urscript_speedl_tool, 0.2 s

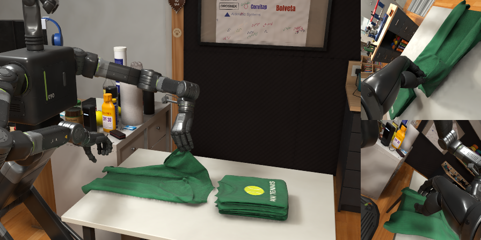R -313 617 1402, 12 95 29, 38 -31 87, 29, tips 15 25 124, 21 69 125, 4 69 125, -13 70 122, -28 71 109. L 11 597 1426, 22 98 4, 46 -14 88, 0, tips 14 -42 125, 22 -52 126, 4 -48 125, -13 -47 121, -27 -48 110. Base. Camera 1531, 0 32 95, 100 0 0

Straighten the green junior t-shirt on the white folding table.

speedl(in_tool([0.000, 0.000, 0.000, 0.00, 0.00, 0.00]), a=5) # right
rq_move(177) # right
set_thumb([0.000, 0.000, 0.000]) # right
set_index([0.000, 0.000, 0.000]) # right
set_middle([0.000, 0.000, 0.000]) # right
set_ring([0.000, 0.000, 0.000]) # right
set_little([0.000, 0.000, 0.000]) # right
speedl(in_tool([-0.022, -0.113, -0.002, -0.15, 0.03, -0.01]), a=5) # left
rq_move(255) # left
set_thumb([0.000, 0.000, 0.000]) # left
set_index([0.000, 0.000, 0.000]) # left
set_middle([0.000, 0.000, 0.000]) # left
set_ring([0.000, 0.000, 0.000]) # left
set_little([0.000, 0.000, 0.000]) # left
set_base([0.000, 0.000, 0.00])
